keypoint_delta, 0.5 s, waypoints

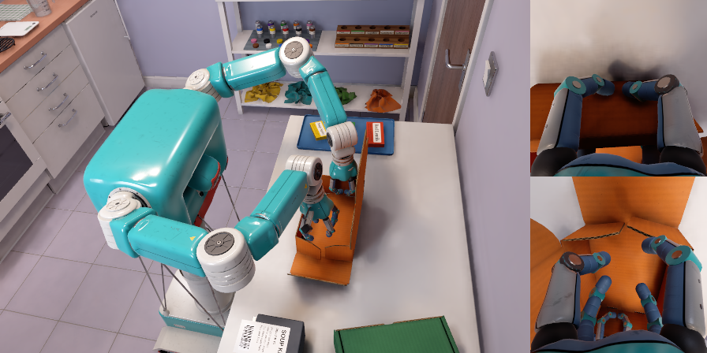R 61 876 662, 20 98 -5, -45 14 88, 48, tips 0 -21 123, 41 0 125, 0 40 125, -21 0 123. L 142 947 858, 6 100 -2, 87 -4 48, 12, tips 0 15 117, 15 0 118, 0 -11 117, -11 0 116. Base. Camera 973, -8 71 70, 99 11 0

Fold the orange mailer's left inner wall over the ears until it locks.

R491492601495506549511492504t500509500i482500499m500482499r509500500 L485501514489500496511498506t500495498i484500491m500513491r510500494 B500500500
